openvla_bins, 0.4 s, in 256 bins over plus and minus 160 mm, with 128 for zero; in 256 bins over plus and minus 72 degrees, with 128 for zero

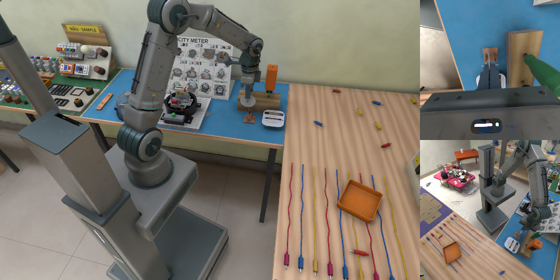R 160 -189 1127, 5 70 72, 25 -70 67, 0. Base. Camera 824, -6 -69 -72

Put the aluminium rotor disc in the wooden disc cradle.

137 150 147 128 128 128 0 128 128 128
